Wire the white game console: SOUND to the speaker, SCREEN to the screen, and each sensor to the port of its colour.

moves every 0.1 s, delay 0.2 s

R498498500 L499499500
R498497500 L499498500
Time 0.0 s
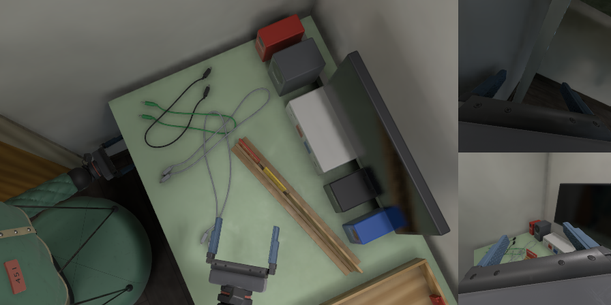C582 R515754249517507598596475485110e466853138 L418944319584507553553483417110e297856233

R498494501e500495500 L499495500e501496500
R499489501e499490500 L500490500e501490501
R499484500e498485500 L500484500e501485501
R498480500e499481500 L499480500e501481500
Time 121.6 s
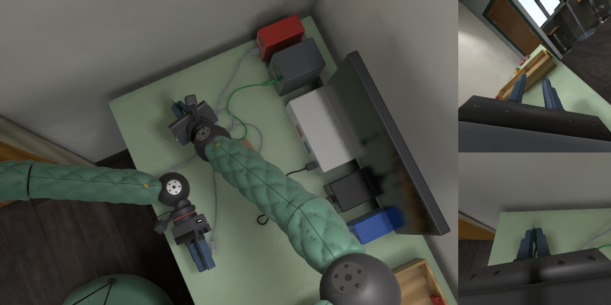C582 R475811326459568561583500556009e552685218 L494810220542502409450584479034e348779268

R526498498500519500500e504508496
R526498497501520500500e502507498
R525498497501519500500e505512494
R526499497500519499500e510522488
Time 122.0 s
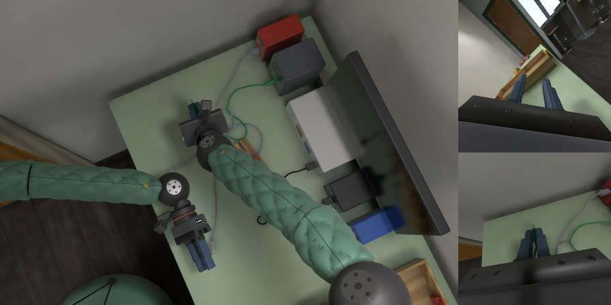C582 R486810325478568570595500530009e556684215 L494810220542502409450584479034e348779268

R526498497500519499500e513530483
R525499496500519500500e511533484
R526499496500519500500e507527488
R527500496500520500500e501518496
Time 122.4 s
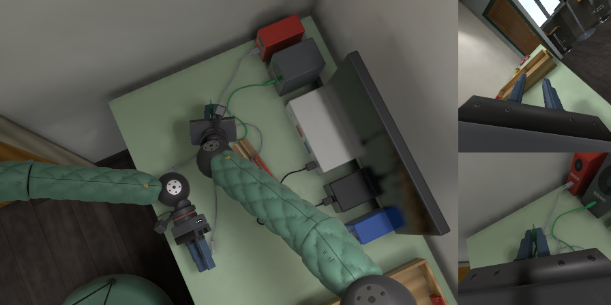C582 R496810324496568573600500506009e560691210 L494810220542502409450584479034e348779268

R525499496501520500500e497511502
R525499496501520499500e496511503
R525501495500519499500e496512503
R525502495500519500500e495511504
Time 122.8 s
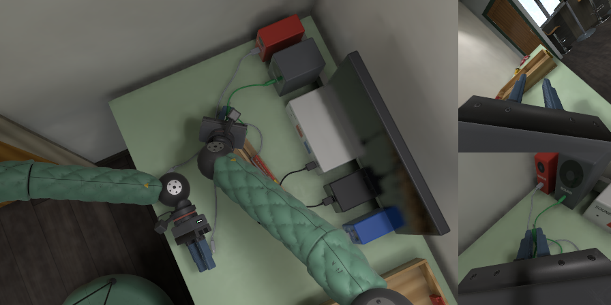C582 R508811323516568571597500478009e563697205 L494810220542502409450584479034e348779268

R526504494500520500500
R524504495500519499500
R523506495500519499500
R522508495500520500500
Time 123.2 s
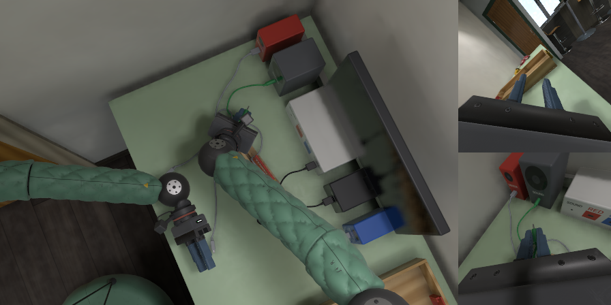C582 R519812321536568564587500451009e563701205 L494810220542502409450584479034e348779268

R520512494500520500500
R518514495500520500500
R517514496500519499500
R518513497500518499500
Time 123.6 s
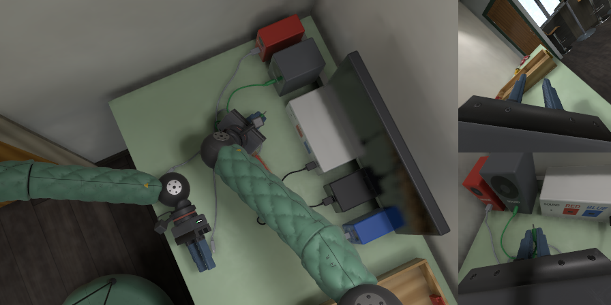C582 R530817319554568550567500426009e560709207 L494810220542502409450584479034e348779268

R518513499500516500500e484517512
R518512501500513500500
R517509503500509500500
R513506504500504500500
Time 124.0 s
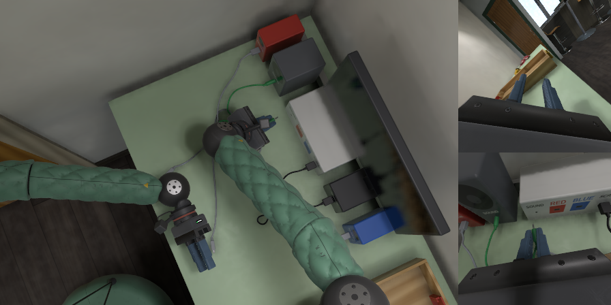C582 R538824319565568535547500412009e555714210 L494810220542502409450584479034e348779268

R508502503
hold
hold
hold
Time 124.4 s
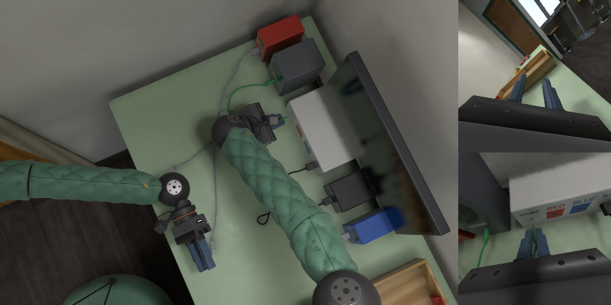C582 R543827320566568531542500409009e554716210 L494810220542502409450584479034e348779268

hold
hold
R498498500
hold
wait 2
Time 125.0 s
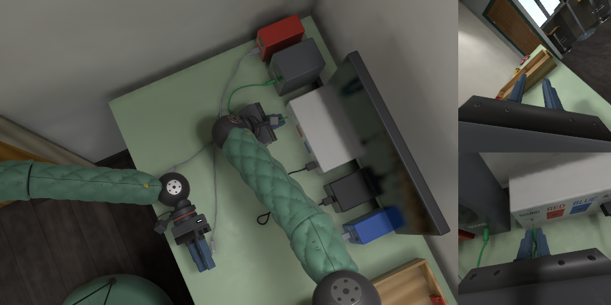C582 R543827320566568531542500409009e554716210 L494810220542502409450584479034e348779268

R499498500500502500500
R499498501500503500500
R500498501
R501498501
R503498501
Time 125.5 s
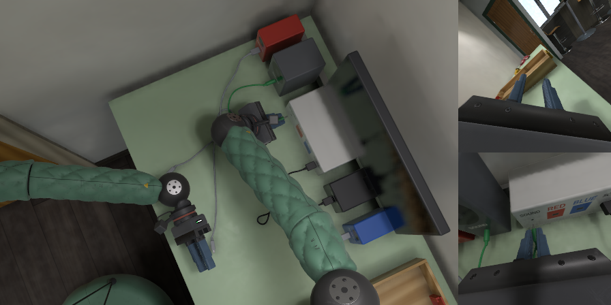C582 R543827321567568529540500408009e553717211 L494810220542502409450584479034e348779268

R504498501
R505498501
R504498501
R504498501
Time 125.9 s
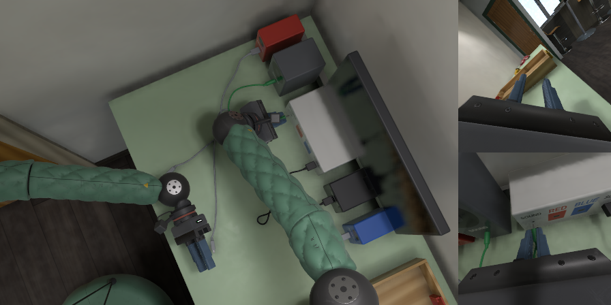C582 R544827322567568529540500408009e553717211 L494810220542502409450584479034e348779268

R504499501
R505498502
R505498502
R505498501
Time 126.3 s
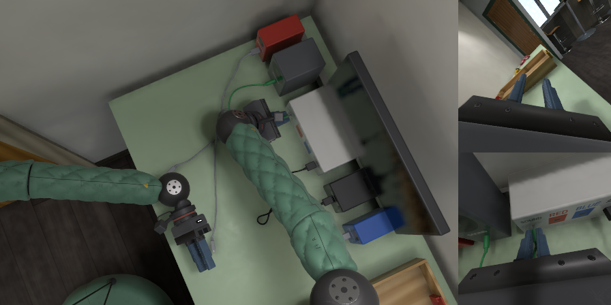C582 R546827322567568529539500408009e553717211 L494810220542502409450584479034e348779268

R506498501
R507498501
R508498501
R507498501
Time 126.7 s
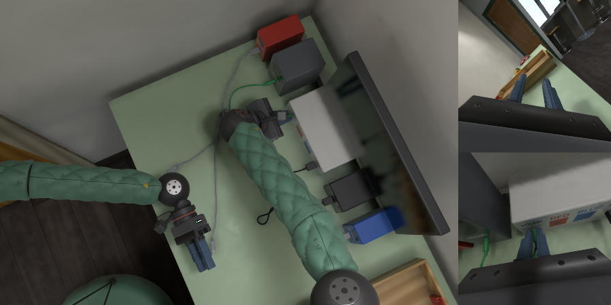C582 R548827323567569529540500408009e554717211 L493810220542502409450584479034e348779268

R509498501
hold
R510499502
hold
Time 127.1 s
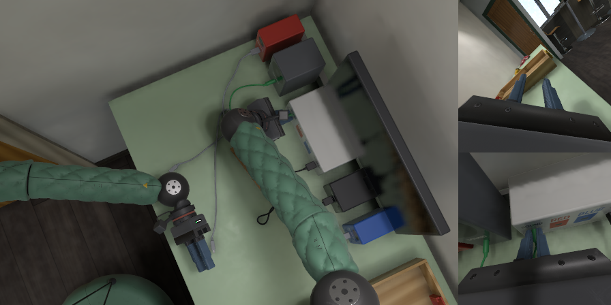C582 R548827323566569529540500408009e554717210 L493810220542502409450584479034e348779268

hold
R506499501
R502499500
R499499500
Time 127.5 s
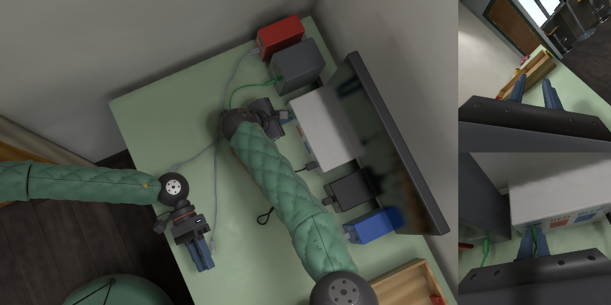C582 R548827323566569529540500408009e554717210 L493810220542502409450584479034e348779268

R497499499
hold
hold
hold
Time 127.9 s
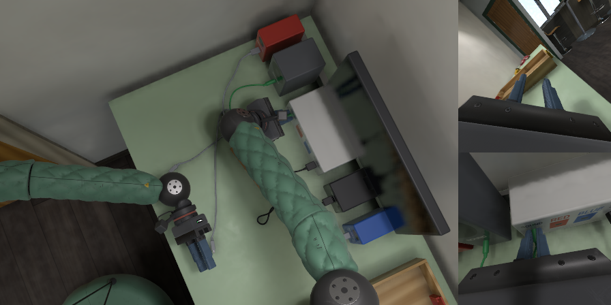C582 R548827323567568529539500408009e554717211 L494810220541502409450584479034e348779268

Le503506494
R497499499500500500500 Le502516483
Le501525473
Le501527469
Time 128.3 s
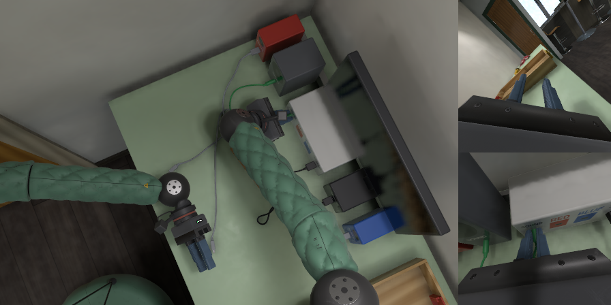C582 R548827323568568529539500408009e553717211 L494810220541502409450584479034e347781265

Le503527467
Le505526465
Le507525464
Le509524464
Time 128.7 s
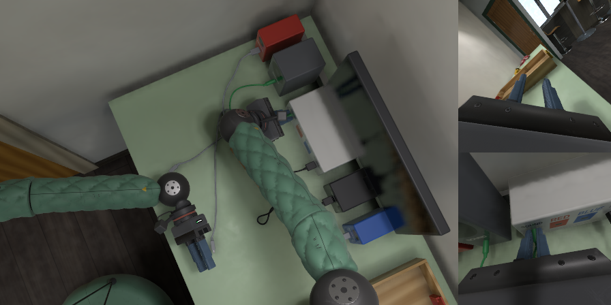C582 R548827323568568529539500408009e553717211 L494810220541502409450584479034e346790255

Le511523463
Le513521462
Le516519463
Le518518462
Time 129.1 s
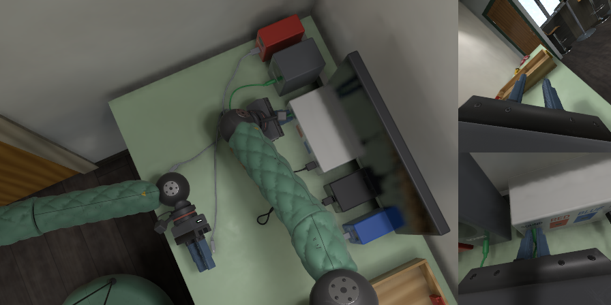C582 R548827323568568529539500408009e553717211 L494810220542502409450584479034e348800240

Le520516461
Le522514461
Le524512461
Le526510461
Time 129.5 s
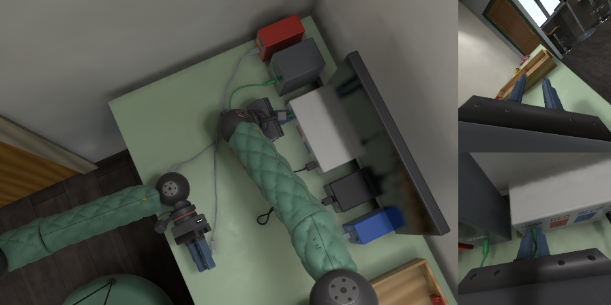C582 R548827323568568529539500408009e553717211 L494810221542502409450584479034e355810218

L499498499500500500500e526507466
Le518503481
hold
hold
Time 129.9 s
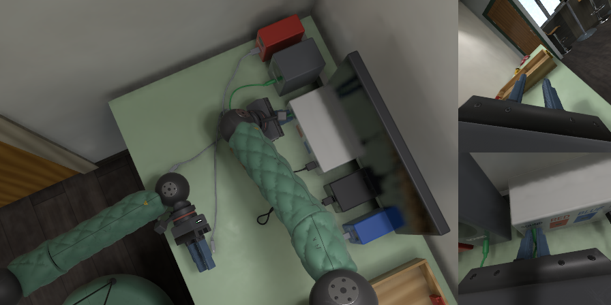C582 R548827323568568529539500408009e553718211 L494810220542502409450584479034e363814203

R498498500500500500500
hold
hold
hold
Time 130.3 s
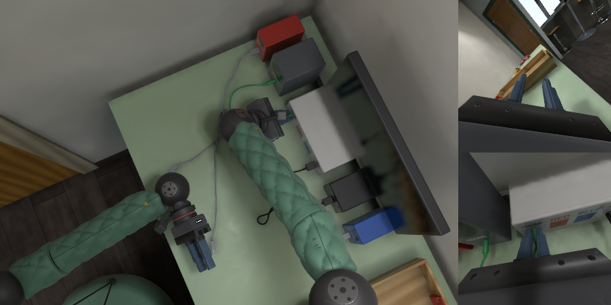C582 R548827323568568529539500408009e553718211 L494810220542502409450584479034e363814203

hold
R499498499
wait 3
R499498499500500500520 L500499501502499502500
L501499502504498505500
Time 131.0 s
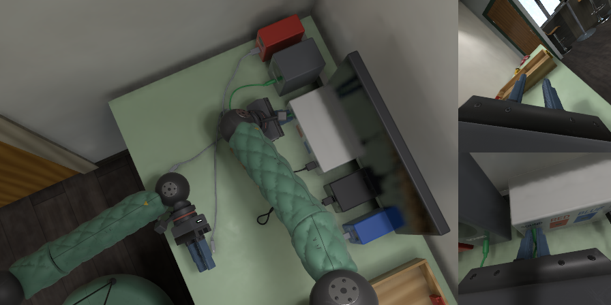C582 R548827323568568529539500408009e553717211 L494810220542502409450584479034e363814204

L501499503506498508500
R497497499 L500500503507497510500
R492492497 L500499505509496512500
R487485494 L501499505511496514500
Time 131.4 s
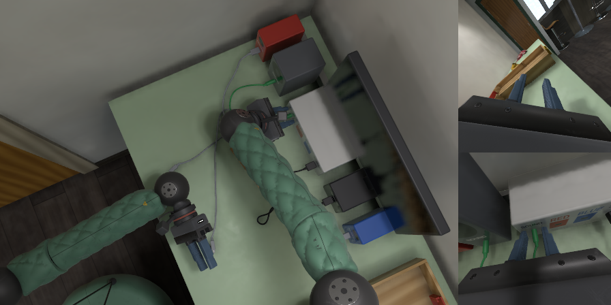C582 R548827323567568529539500408029e553717211 L495811222544513411442579483034e361813207

R487475490502502502500 L501499505512495514500e501494519
R490466487504504505500 L501500506511495514500e502494518
R499458485506507507500 L501500505511495514500e503493519
R507454484507508508500 L501500505511496515500e505492522
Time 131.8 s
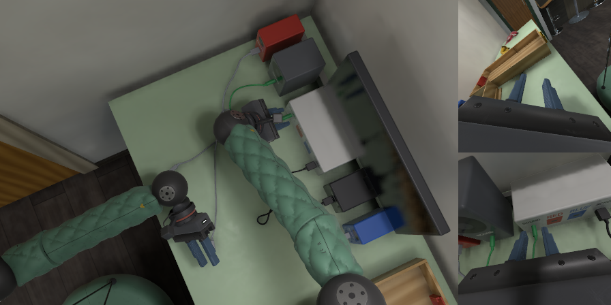C582 R544820320567569529538503407029e556714209 L495811224545533417429570490034e359812212

R514453485508509509500 L500500506511496515500e506492522
R517456486508508509500 L500500506511495514500
R516462489507507507500 L499500507511495514500
R513467490506506506500 L499499507511496514500
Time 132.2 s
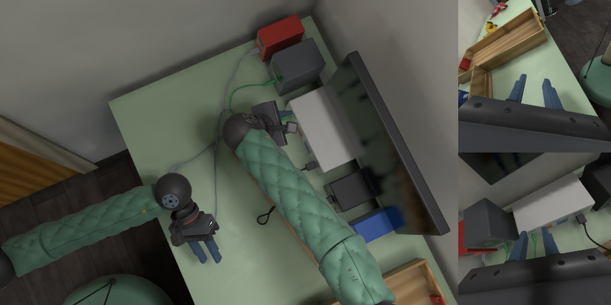C582 R549799313560574530524519405029e569704196 L496812227539557428415552495034e359808221

R509476493504505504500 L499500507511496515500
R506483495502503503500e504494495 L499501507511495515500e516490518
R502491498 L500501507511495514500e517490516
R500495499 L500501506511496514500
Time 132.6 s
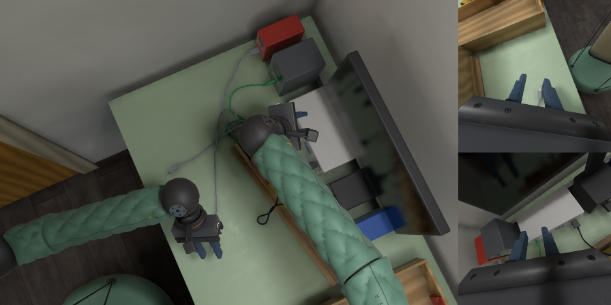C582 R553789310557576530516526405029e574700188 L496812230529575441406533495034e362805230

L499501507511496514500e516483528
L499503506511496514500e513479535
R499498499 L498505505511496514500e513476538
L498506504510496513500e514475535
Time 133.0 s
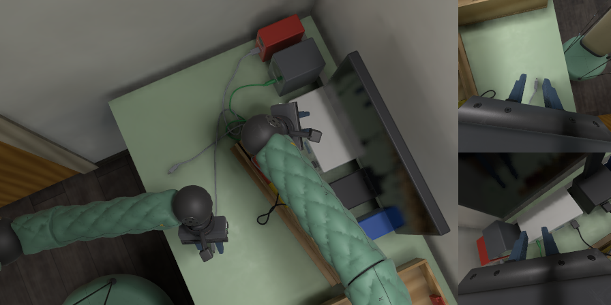C582 R554788310557576530516526405029e575699188 L497814233515588456401513493034e367798240

L498513502507497509500e510478529
L499520500504498505500e506483522
L499521498e503492510
L500514498
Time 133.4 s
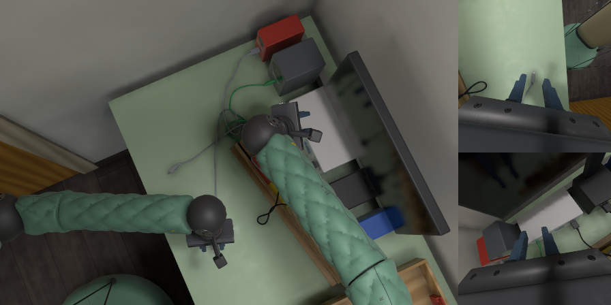C582 R554788310557576530516526405029e575699188 L496820234504594466401500489034e370790252

L499507498
hold
L499499499
hold
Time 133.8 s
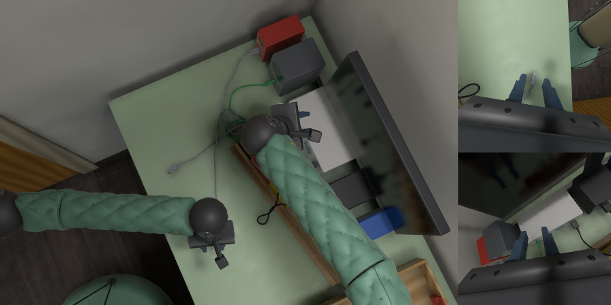C582 R554788310557576530516526405029e575699188 L497824233504594466401500489034e369790252

hold
hold
R498498499 L498498500
R497498499 L497498501
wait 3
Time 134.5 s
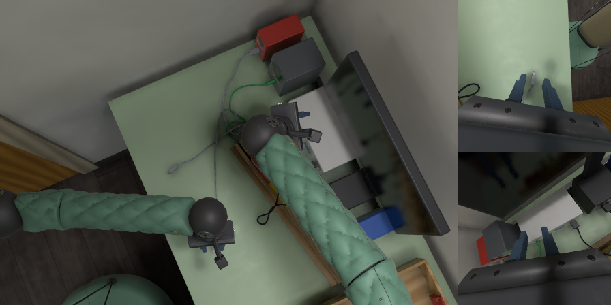C582 R554788310557576530516526405029e575699188 L496824234504594466401500489034e369790252

L499507497500499500500
L499515495500497500500
L499521493500496500500
L500521494500497500500e502507490
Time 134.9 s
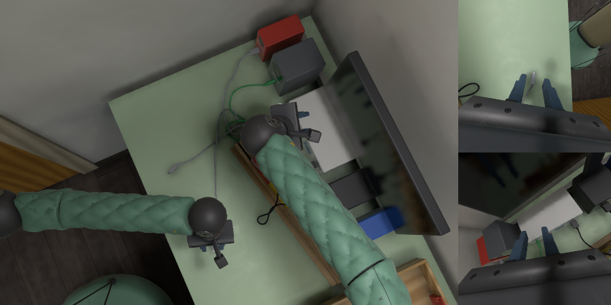C582 R554788310557576530516526405029e575699188 L496827233504594466401500488034e368791251

L500518495500498500500e503506491
L499512497e504503495
L499506498
hold
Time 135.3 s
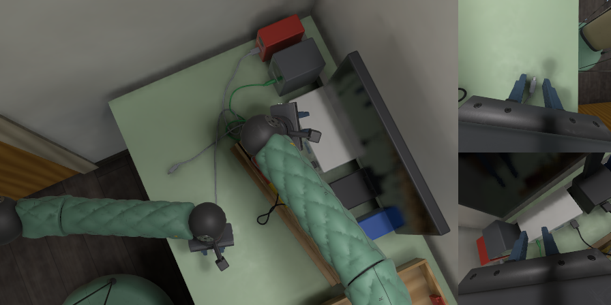C582 R554788310557576530516526405029e575699188 L497835231505594466401500484034e368794248

hold
hold
L499498499500500500466
hold
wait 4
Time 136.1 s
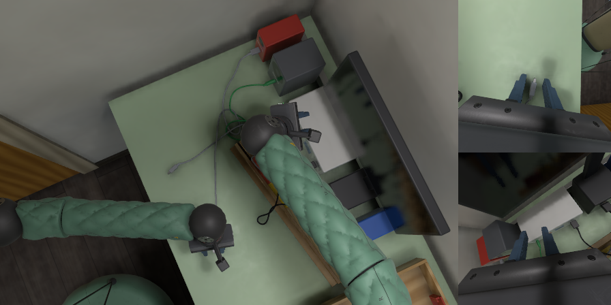C582 R554788310557576530516526405029e575699188 L497836230505594466401500484034e368794248

hold
hold
hold
hold
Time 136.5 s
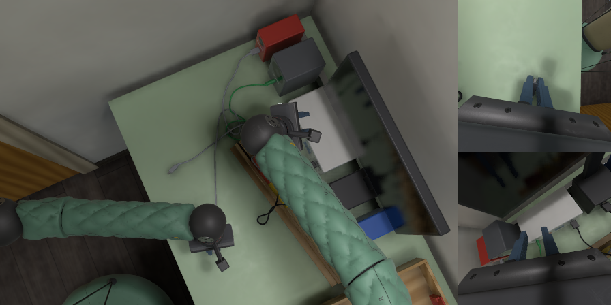C582 R554788310557576530516526405029e575699188 L497836231505594466401500484009e368794248

L499489500500499500500
L499480501499498501500
L501476505496495502500
L503477509493491503500
L505479512491487504500e512500497
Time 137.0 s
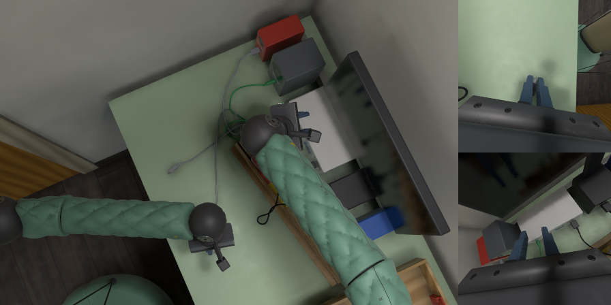C582 R554788310557576530516526405029e575699188 L497831231505594465402499482009e368793248

L506482514490486505500e514501494
L507485515490486506500
L507486517490485506500
L508487517490485505500
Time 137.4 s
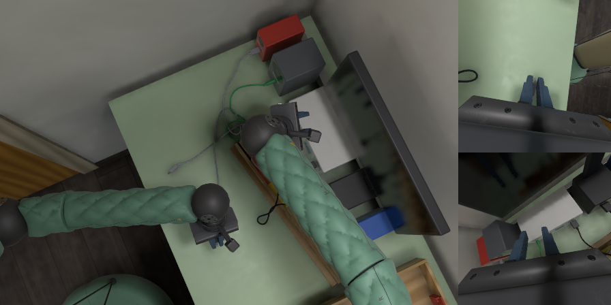C582 R554788310557576530516526405029e575699188 L500823237507588452408487462009e372793247

L508488518490484505500
L508489518490485505500
L508489519490485505500e516498497
L509489519489485505500
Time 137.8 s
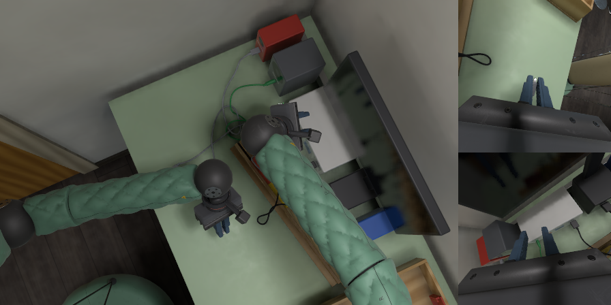C582 R554788310557576530516526405029e575699188 L504818245512580442420473446009e375793246

L509490518490485506500
L509490519490485506500
L509489520490485505500
L509489519490485505500
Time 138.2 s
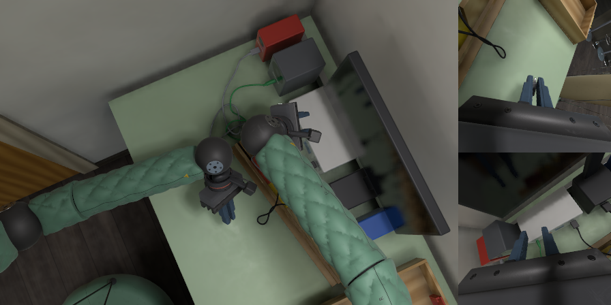C582 R554788310557576530516526405029e575699188 L508815253518573434434459437009e379793245

L509489520490485505500e517496498
L509490520490485505500
L509490519490485505500
L510489520490485505500
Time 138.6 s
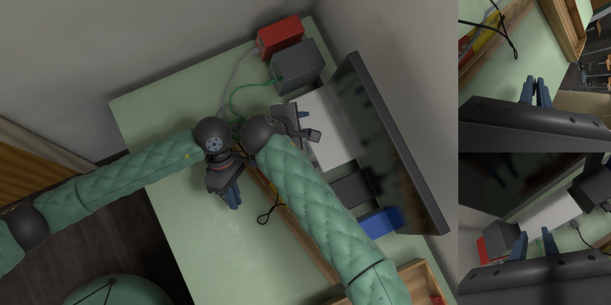C582 R554788310557576530516526405029e575699188 L512810262529563428455443431009e384792244

R497498499 L509489521490485506500
R492499495501499500500 L509489521489485506500
R485499490502497501500 L510489521489485505500
R478499485503495502500 L510489520490485505500e516494500
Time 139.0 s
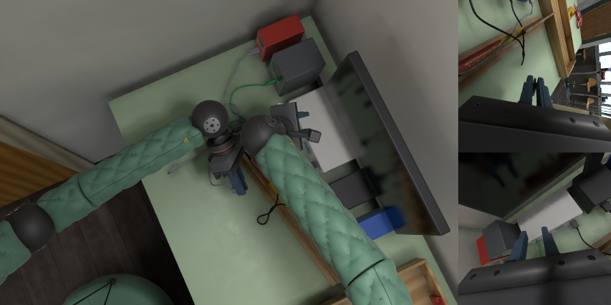C582 R552788310557576531516527405029e575699187 L517807271541554427475429434009e387791244

R471498480503493503500 L510489521490484505500
R466498476504491503500 L509490520490485505500
R461499474504490504500 L509490521490485505500
R458500473504490504500e506505486 L510489521490485505500
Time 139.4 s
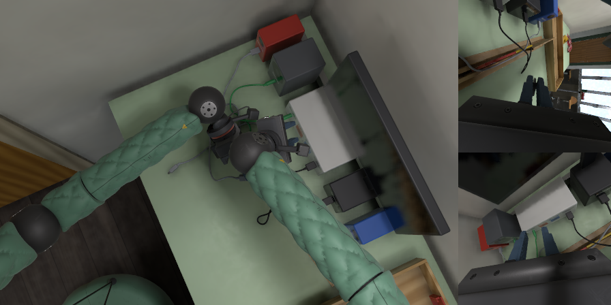C582 R542788302550577540524532408029e578700181 L521803280553547429495419442009e391790243

R458501473505490504500e505506487 L509490521490485505500
R459505475505490504500e504509488 L507492519491487505500
R465511480504491504500e501514492 L506493515493490504500
R478517492502494503500e497514501 L505494512495492503500
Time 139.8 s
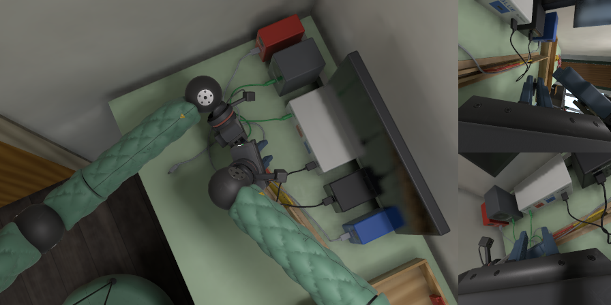C582 R527789292540576550534539414029e581701175 L525800288563542434510412454009e393789243

R491521502501497501500 L504495511497494502500
R499518508
R502512508 L500497502
R502504504
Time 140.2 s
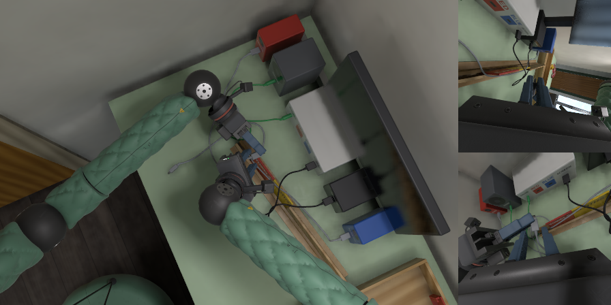C582 R520798290534576555539542418029e580707174 L528798294567540438518410461009e395788244

hold
hold
hold
R499499500500500500471 L498498500499500500500
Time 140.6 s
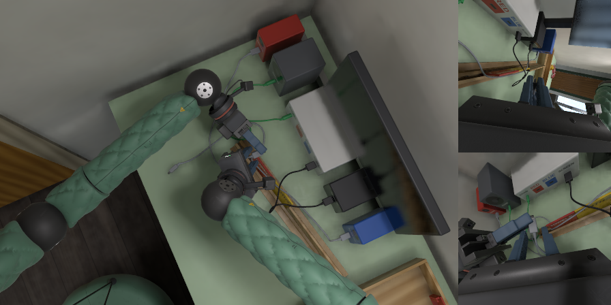C582 R521799291534576556539542418029e580708175 L528798294567540438518410461009e395788244

hold
hold
L499498499
hold
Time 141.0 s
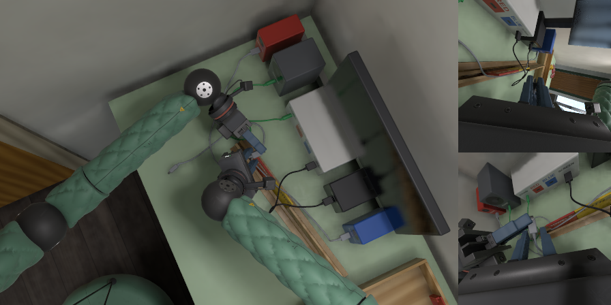C582 R521799291534576556539542418015e580708175 L528798294567540438518409462009e395788244

R498498499
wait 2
L499498499500500500522
hold
L499498499
